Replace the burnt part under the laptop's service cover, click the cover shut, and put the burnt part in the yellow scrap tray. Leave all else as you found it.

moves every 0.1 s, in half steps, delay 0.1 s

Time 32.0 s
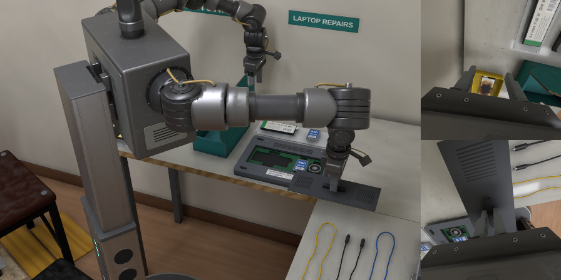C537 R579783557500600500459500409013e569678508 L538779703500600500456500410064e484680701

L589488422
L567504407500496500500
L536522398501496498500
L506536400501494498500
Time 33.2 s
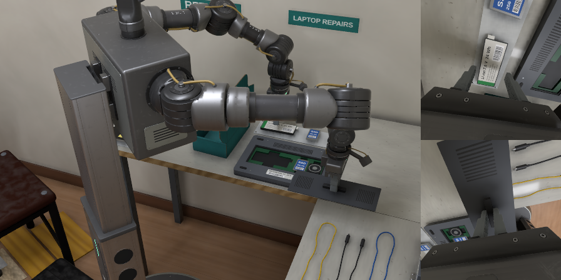C537 R579783557500600500459500409013e569678508 L550795668500600500462500408064e498694679

hold
hold
L499514502500500500504
L499530502
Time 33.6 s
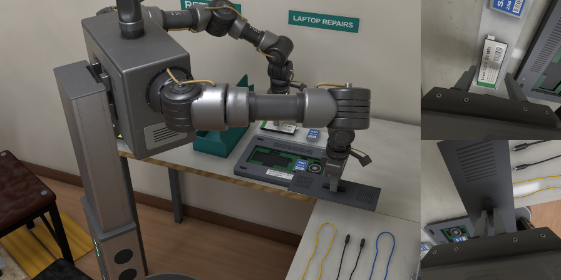C537 R579783556500600500459500409013e569678508 L550796668500600500462500408064e498694679

L499540502
L499538502
L500530500
L498522499
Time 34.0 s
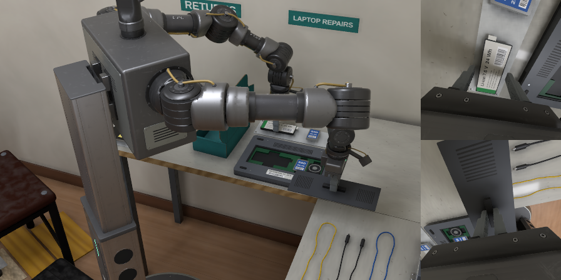C537 R579783557500600500459500409013e569678508 L550803669500600500462500408068e499700676

L500510500
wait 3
L500500500500500500460
L500500500500500500460
L500500500500500500460
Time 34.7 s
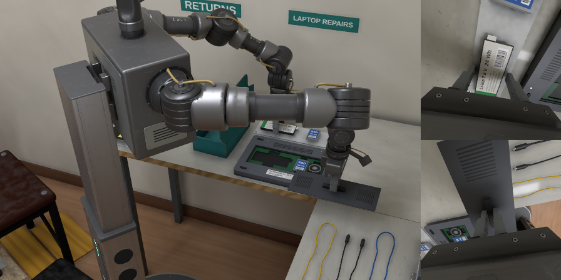C537 R579783557500600500459500409013e569678508 L550804669500600500462500408068e499701675

hold
L500500500500500500460
L500500500500500500490
L500500500500500500490
L500500500500500500490
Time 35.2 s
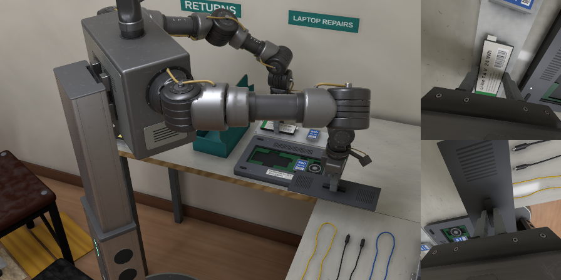C537 R579783557500600500459500409013e569678508 L550804669500600500462500408053e499701675

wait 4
L496480494
L495460482
L490450456
L480456425500502500500
L473468402
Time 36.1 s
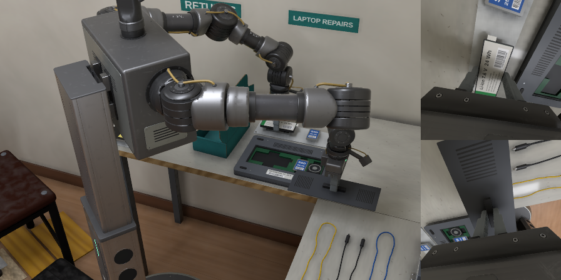C537 R579783557500600500459500409013e569678508 L549798663500600500462500408053e499695678

L473476391
L473488386499502502500
L472494388
L472500397500502500500
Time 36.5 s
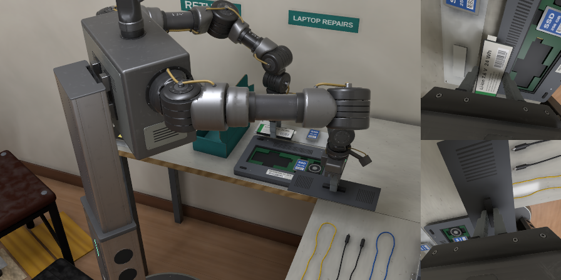C537 R579783557500600500459500409013e569678508 L543794642500600500461500408053e501695673

L476506410498502499500
L481514425
L485524442
L492530465
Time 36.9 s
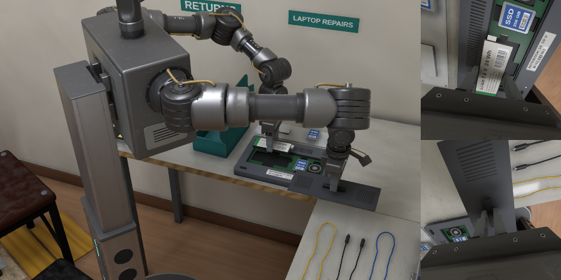C537 R579783556500600500459500409013e569678508 L539796624500600500460500409053e504698665

L495528482
L497518497
hold
hold
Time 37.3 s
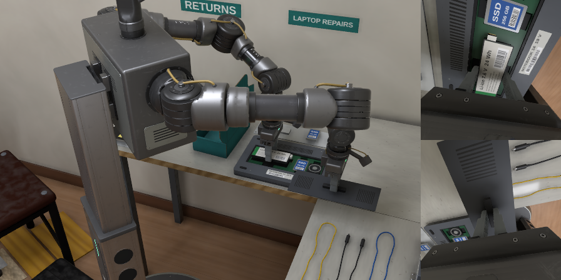C537 R579783557500600500459500409013e569678508 L538800622500600500460500409053e504701663

hold
hold
L500506500502502501500
L500512500
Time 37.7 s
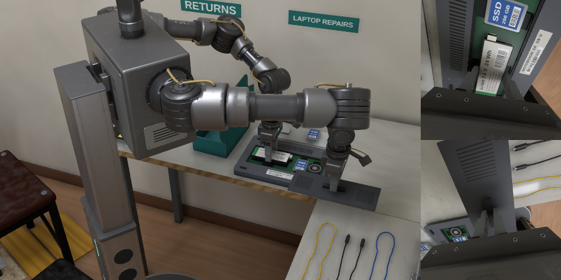C537 R579783557500600500459500409013e569678508 L538801622500600500459500409053e504701662

L498514499
L500514500
L500514500
L500514500
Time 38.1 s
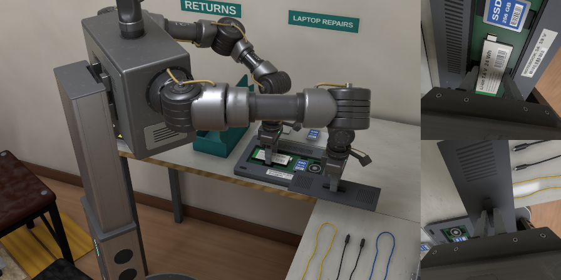C537 R579783557500600500459500409013e569678508 L538804621500600500459500409053e504703661

L500514500
L498516499
L498512499
hold
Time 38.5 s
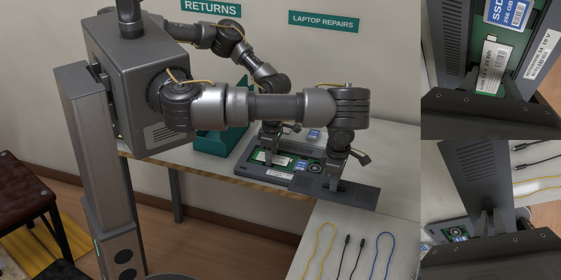C537 R579783557500600500459500409013e569678508 L538805622500600500459500409053e504704660

L498512499
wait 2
L498506499500500500510
L498502499500500500508
L498500499
hold
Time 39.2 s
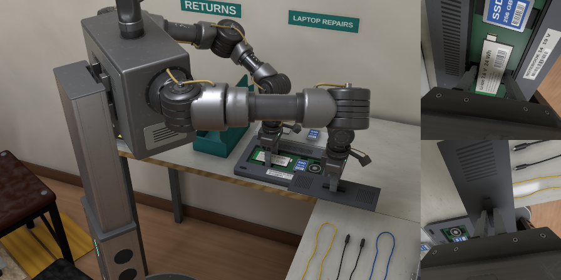C537 R579783557500600500459500409013e569678508 L538805622500600500459500409062e504704660

hold
L498496499
L500480500
L502460505
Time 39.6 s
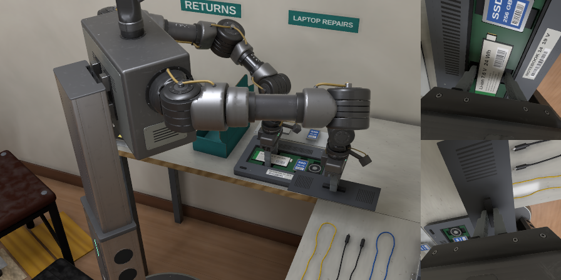C537 R579783557500600500459500409013e569678508 L538804621500600500459500409061e504704661

L503446528e499454535
L502444554
L505452581
L506464597
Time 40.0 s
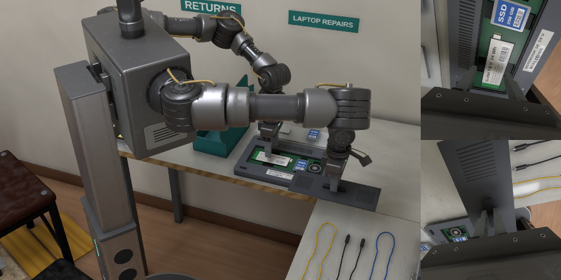C537 R579783556500600500459500409013e569678508 L539794630500600500459501409061e503695669

L506476606
L509480605
L507486596
L507488585
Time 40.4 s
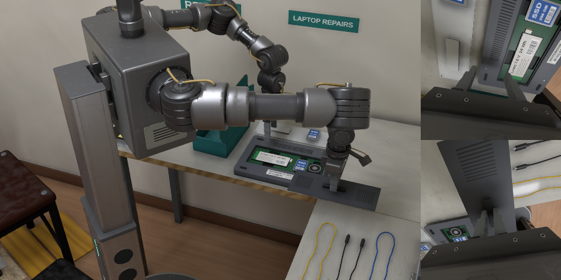C537 R579783557500600500459500409013e569678508 L540790648500600500459500409061e497690682

L503492570
L506492560
L503494546
L504494535
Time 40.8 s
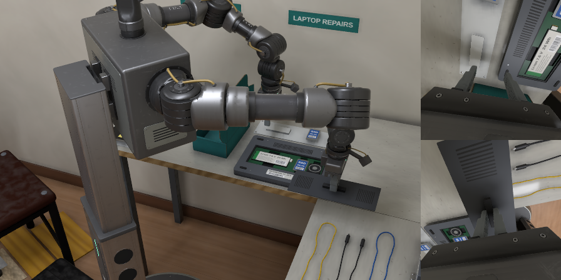C537 R579783557500600500459500409013e569678508 L541788663500600500459500409061e494688687

L501496518
L499498506
hold
hold
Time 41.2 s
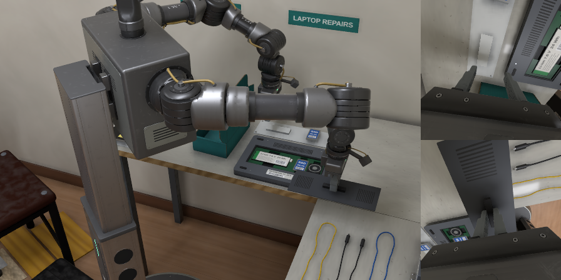C537 R579783557500600500459500409013e569678508 L541787665500600500459500409061e494688688

R491502520
R478504543
R465508572
R457510588
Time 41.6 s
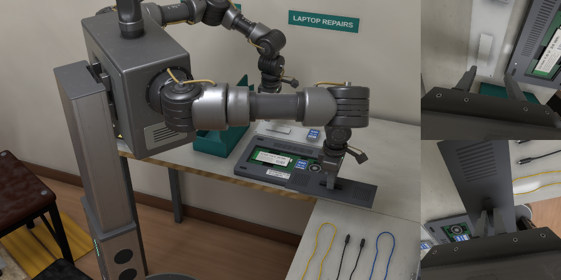C537 R576784564500600500459500409013e569679514 L541787665500600500459500409061e494688688

R451512601
R450512605
R448512608e486520603
R447514606e479518603
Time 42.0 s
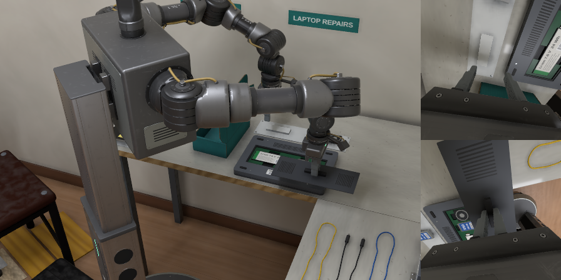C537 R566787584500600500459500409013e568684533 L541788665500600500459500409061e494688688

R449516606e472518604
R449516606e466522603
R453520597e463526595
R456524586e462528584
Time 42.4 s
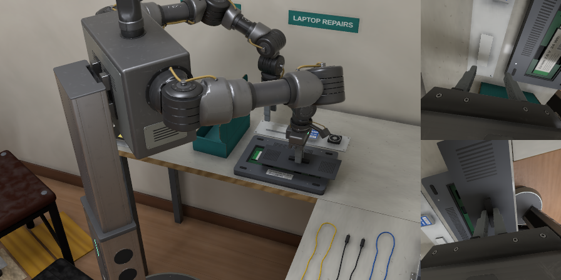C537 R556790604500600500459500409013e561688554 L541788665500600500459500409061e494688688

R467530566e465528563
R475534550
R486534531
R493530515
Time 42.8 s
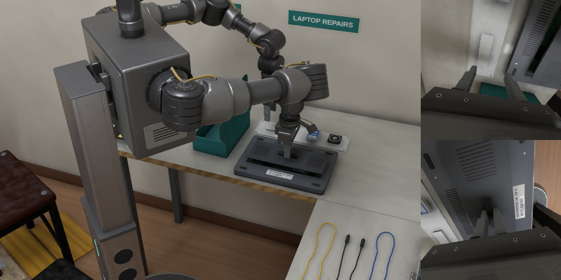C537 R551797615500600500459500409013e555694565 L541787665500600500459500409061e494688688

R498520504
hold
hold
hold
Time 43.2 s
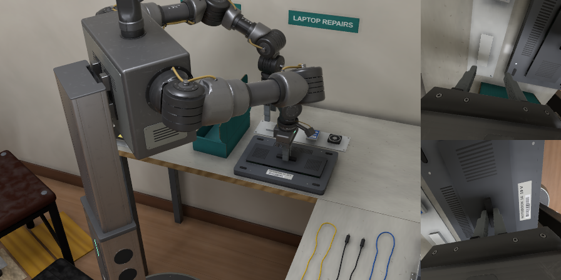C537 R551799616500600500459500409013e554696565 L541787665500600500459500409061e494688688

hold
R502502501
R502506501
R500510500
R500512500
R500512500
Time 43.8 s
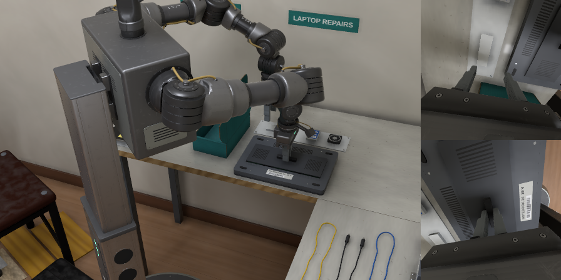C537 R551801616500600500459500409013e554697566 L541787665500600500459500409061e494688688

R500514500
R500518500
R500522500
R501524498
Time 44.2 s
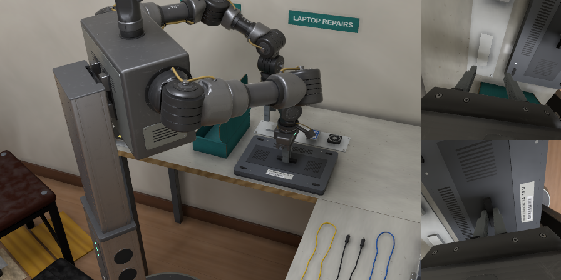C537 R551802616500600500459500409013e553698566 L541787665500600500459500409061e494688688

R500522500
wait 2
R500514500
R500506500
R500500500
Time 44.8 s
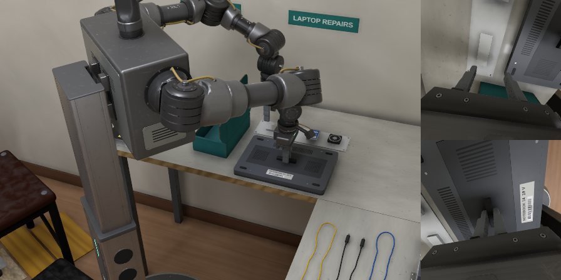C537 R551802616500600500459500409013e553698566 L541787665500600500459500409061e494688688

R500496500
R500494500
hold
hold
R500496500500500500540
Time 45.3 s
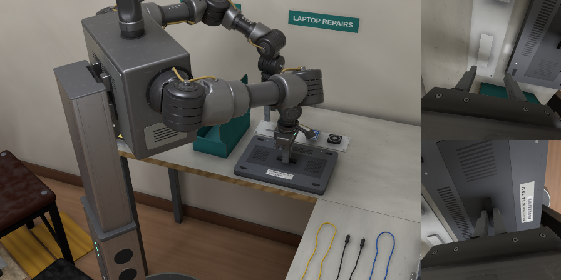C537 R551802616500600500459500409013e554698565 L541787665500600500459500409061e494688688

R500498500500500500540
R500498500500500500540
R500500500500500500540
hold
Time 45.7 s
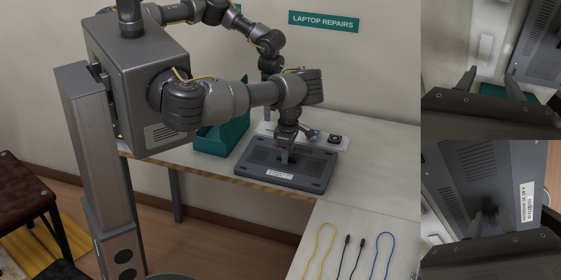C537 R551801616500600500459500409048e554697565 L541787665500600500459500409061e494688688

R498498499
R498482499
R500462500
R501440498
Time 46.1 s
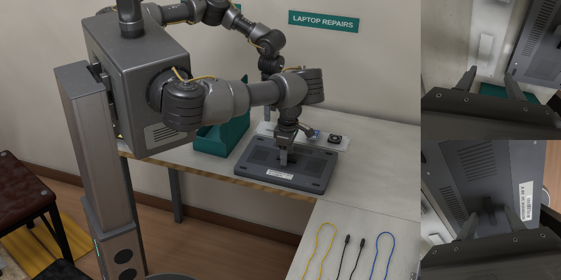C537 R551798616500600500459500409060e554695565 L541787665500600500459500409061e494688688

R498428499
R498428499e512444497
R500434500
R501444498
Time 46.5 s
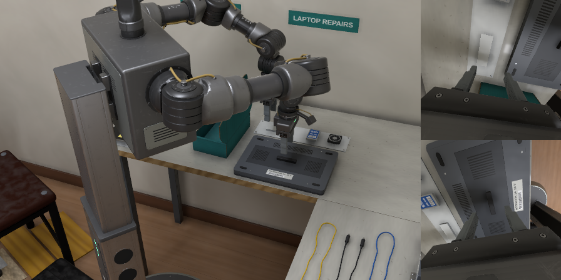C537 R551785616500600500459500409060e557685563 L541787665500600500459500409061e494688688

R500456500
R500474500
R500490500
hold
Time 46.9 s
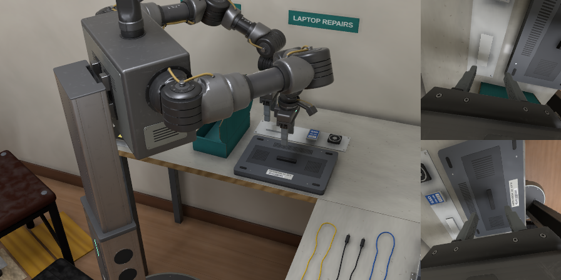C537 R551778616500600500459500409060e558681562 L541787665500600500459500409061e494688688

hold
hold
hold
hold
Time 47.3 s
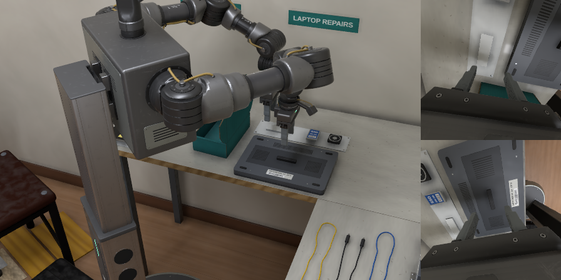C537 R551779616500600500459500409060e558681562 L541787665500600500459500409061e494688688

hold
hold
hold
hold
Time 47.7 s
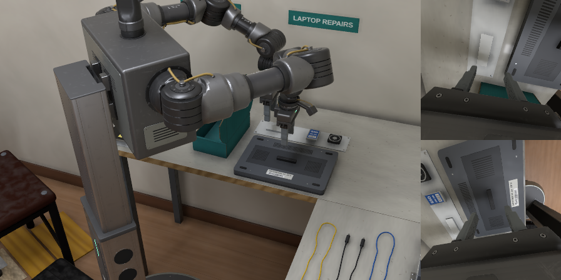C537 R551779616500600500459500409060e558681562 L541787665500600500459500409061e494688688

done
